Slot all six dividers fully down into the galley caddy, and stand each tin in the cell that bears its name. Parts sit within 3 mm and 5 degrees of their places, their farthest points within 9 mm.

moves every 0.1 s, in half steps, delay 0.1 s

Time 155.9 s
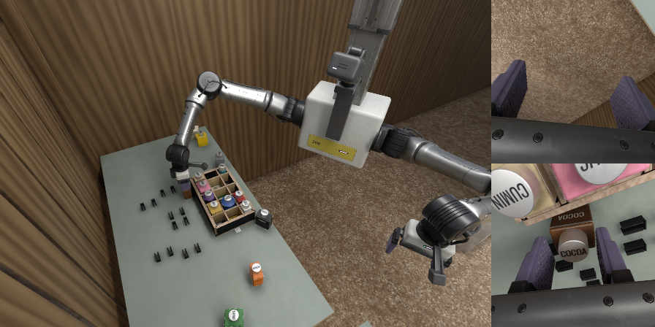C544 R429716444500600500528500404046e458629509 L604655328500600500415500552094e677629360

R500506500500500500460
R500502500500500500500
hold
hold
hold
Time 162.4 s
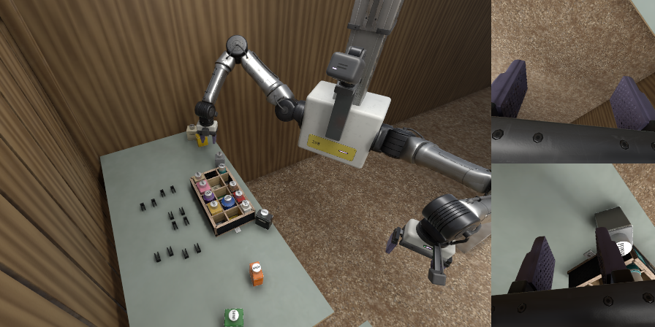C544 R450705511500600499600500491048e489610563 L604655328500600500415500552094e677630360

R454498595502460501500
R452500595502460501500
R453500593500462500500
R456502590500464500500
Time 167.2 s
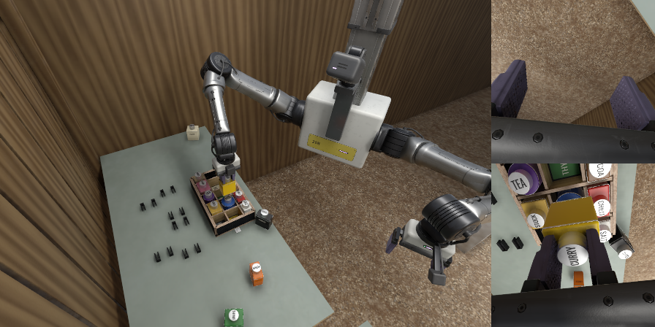C544 R479686426499600500589500545030e469605499 L604655328500600500415500552094e677629360

R530548417e506528406
R520556447
R506552477499498502500
R499534496
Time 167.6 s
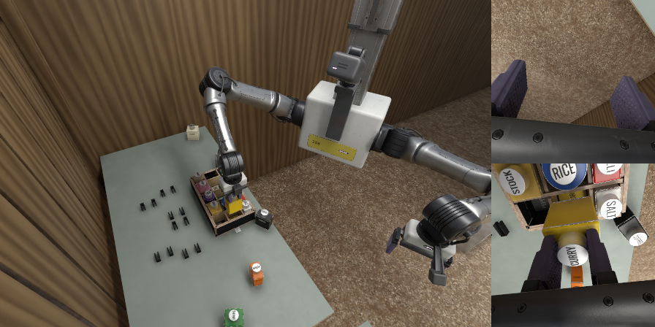C544 R486694409500600500589500546030e469612480 L604655328500600500415500552094e677629360

hold
hold
hold
hold
R498508499
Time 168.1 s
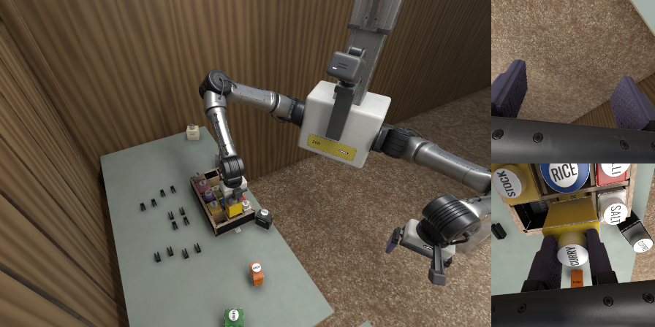C544 R486699408499600500589501546030e469613478 L604655328500600500415500552094e677629360

R496520499499500498500
R496528499
R498532499
R501536498
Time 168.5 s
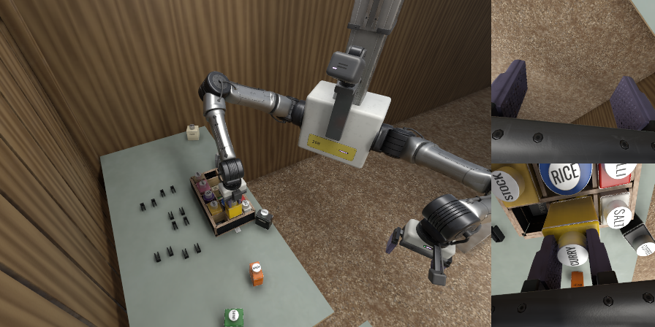C544 R485702408500600499589500546030e468615477 L604655328500600500415500552094e677629360

R501540498
R500542500
R499540502
R500530500
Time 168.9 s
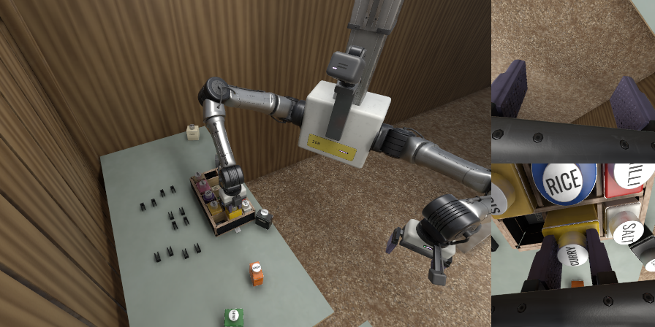C544 R486711408500600499589500546030e468619474 L604655328500600500415500552094e677629360

R500516500500500500510
R500508500500500500508
hold
hold
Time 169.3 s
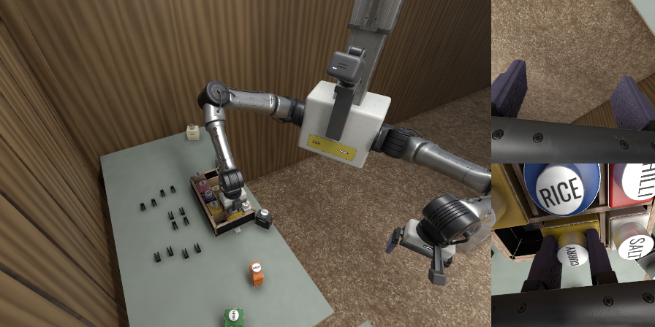C544 R486715408500600499589500546030e467621472 L604655328500600500415500552094e677629360

hold
hold
hold
R498472501500496500500
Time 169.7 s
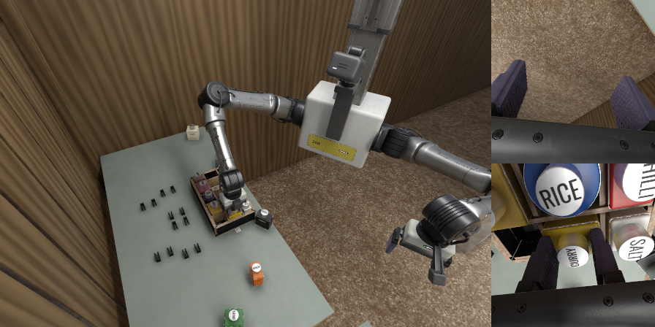C544 R486715408500600499589500546038e467621472 L604655328500600500415500552094e677629360

R495448511500494500500
R478452544500488500500
R462474581500482500500
R453490601502478501500
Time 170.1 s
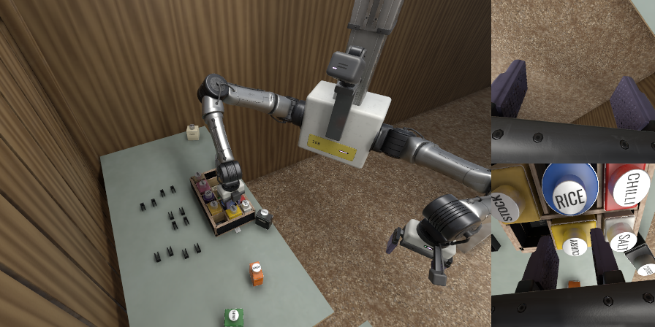C544 R484708411500600499586501551038e466618479 L604655328500600500415500552094e677629360

R452496605502478501510
R452500603500478500500
R452500603500478500500
R452502605502478501500
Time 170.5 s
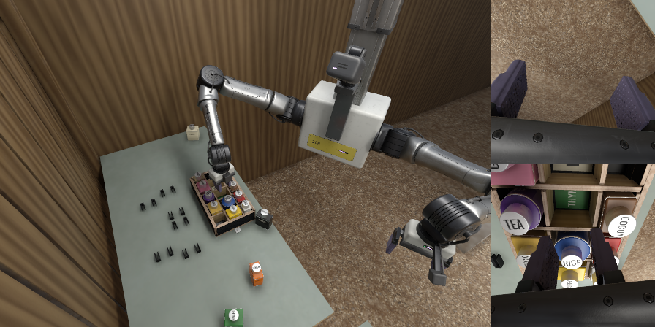C544 R474706433500600499577501564038e461620504 L604655328500600500415500552094e677629360

R452502605502478501500e499564638
R452500603502478501500e506588640
R453500601502480501500
R459500586502482501500
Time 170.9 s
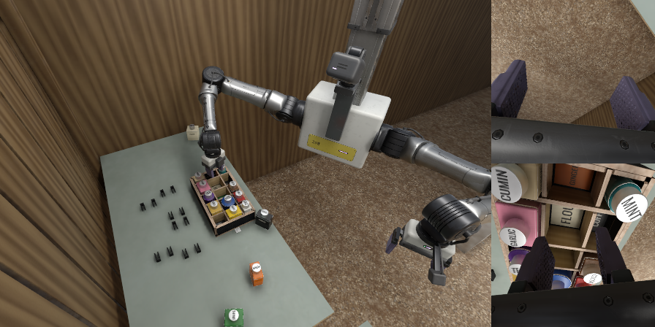C544 R462706457500600499564501577048e460634533 L604655328500600500415500552094e677630360

R467502570500484500500e529676584
R471502565500486500500e539670558
R463504577502486501500
R455502594503482503500e555602550
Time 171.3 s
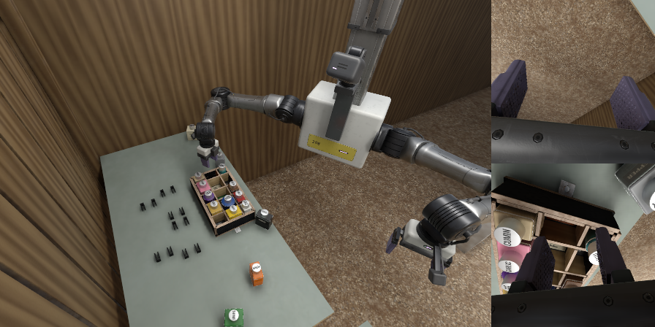C544 R456706471501600498556501583048e467668552 L604655328500600500415500552094e677629360

R449502607502480501500e557556558
R448500610502478501500e554520562
R448498610502478501500e549498558
R449498607502478501500e544496551
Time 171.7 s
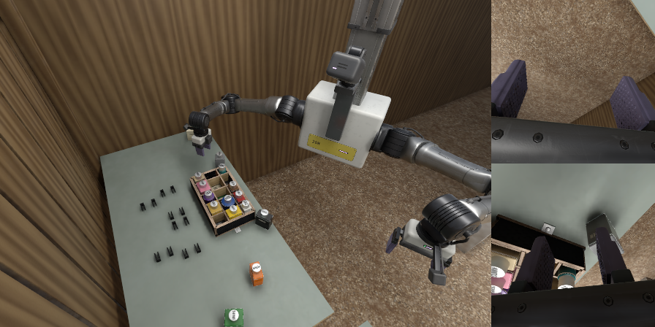C544 R447707491501600499543501590048e478683563 L604655328500600500415500552094e677629360

R447498606501478502500e541506540
R447498606501478502500e537512531
R449498607502480501500e533508525
R449498607502480501500
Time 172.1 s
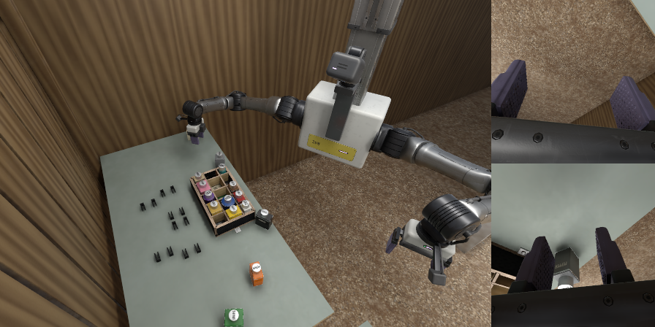C544 R435707516500600499526501597048e488685572 L604655328500600500415500552094e677630360

R449498607501478502500
R449498607501478502500
R449498607502478501500
R448498604502478501500
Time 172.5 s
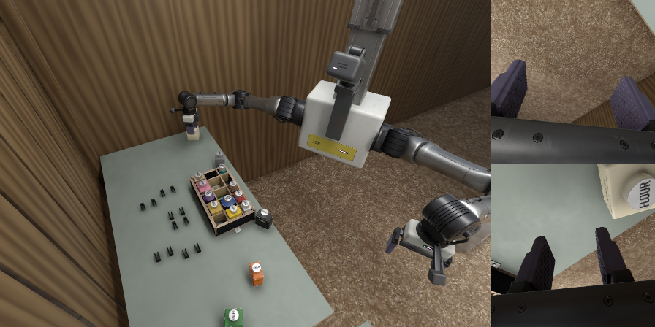C544 R425707538500600499511501599048e493685576 L604655328500600500415500552094e677629360

R456502588502482501500
R466510566501486502500
R480510536
R492504514500496500500
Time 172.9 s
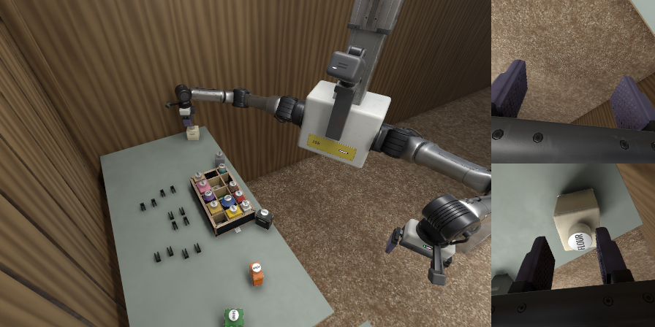C544 R417708554500600500498500600048e493683577 L604655328500600500415500552094e677629360

hold
hold
R509510498501500502500
R519522497
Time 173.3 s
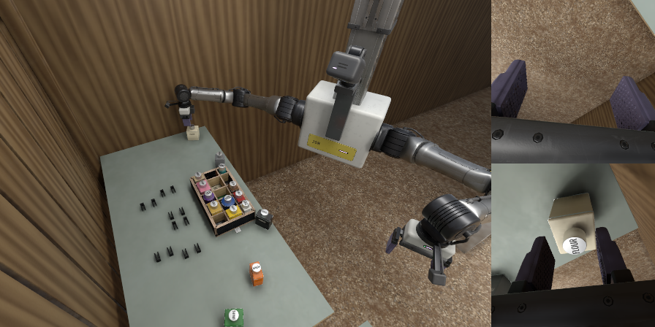C544 R417709555500600500497500600048e493682577 L604655328500600500415500552094e677629360

R523532498
R519534499500502500493
R511528499
R504520499500500500460
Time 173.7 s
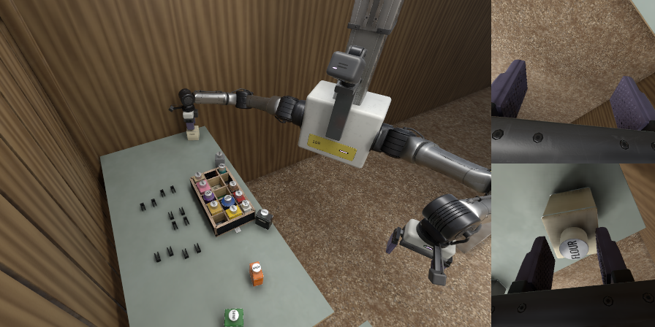C544 R421715555499600500498500600048e497686579 L604655328500600500415500552094e677629360

R500512500500500500460
R500506500500500500463
hold
hold
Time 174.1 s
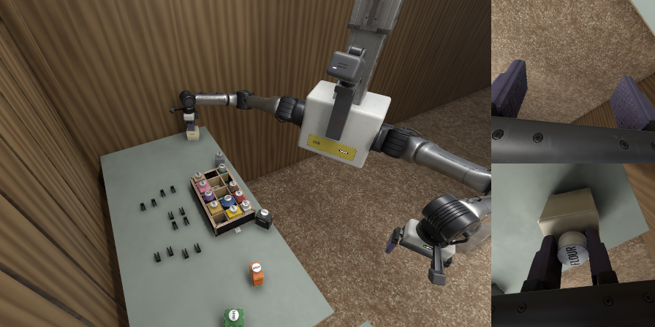C544 R421717555499600500498500600030e498687579 L604655328500600500415500552094e677629360

R507486483500504500500
R517470461500510500500
R526462432500518500500e490494497
R534462412500524500500
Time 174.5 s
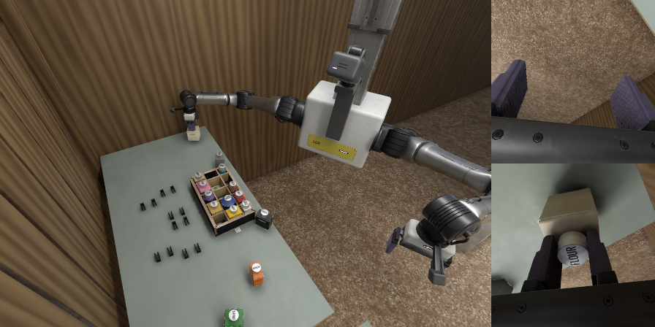C544 R424713549499600500503500600030e497687579 L604655328500600500415500552094e677629360

R538464403500528500500
R541464399500528500500
R541466399498528499500
R541466399498530499500
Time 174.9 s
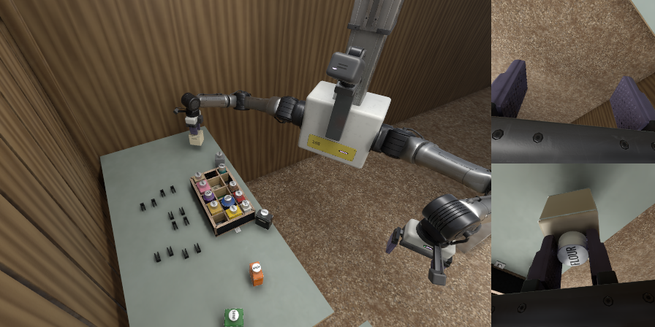C544 R432706529499600501522499597030e494687577 L604655328500600500415500552094e677630360

R539466399501530498500e457466476
R539466399501528498500e454452478
R540466397500528500500e450450470
R542468397498530499500e448456461
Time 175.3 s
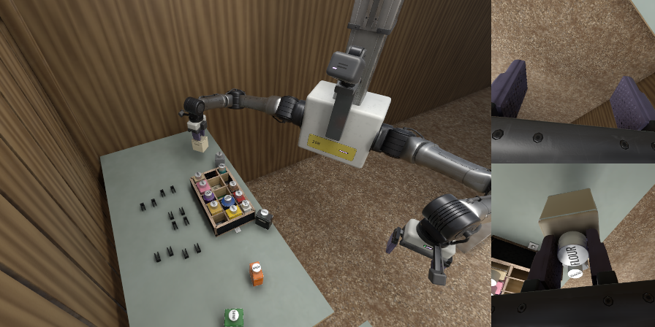C544 R440699508499600501542499591030e485681572 L604655328500600500415500552094e677629360

R542466397498530499500e445448457
R542466397498530499500e443442448
R539466399500528500500e444440440
R539466399500528500500e445426434
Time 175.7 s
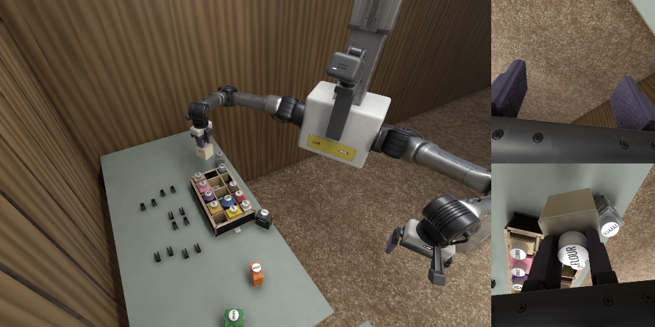C544 R449693487499600501561500580030e474671563 L604655328500600500415500552094e677630360

R540466397498530499500
R542470397498530499500
R542476397500530500500
R541492399501528498500
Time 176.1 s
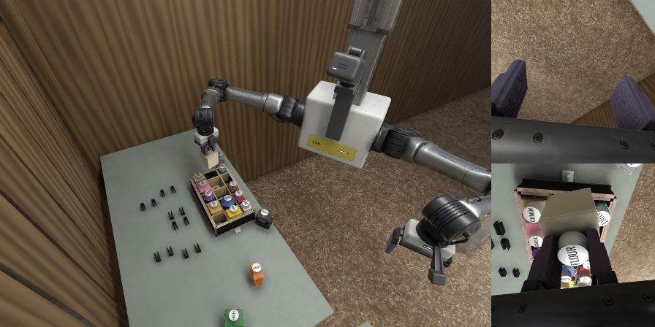C544 R458686466499600501576500565030e464654548 L604655328500600500415500552094e677629360

R532528417498528499500
R522560442498526499500e487462441
R512566472500520500500e493480465
R503552490500514500500e496492482
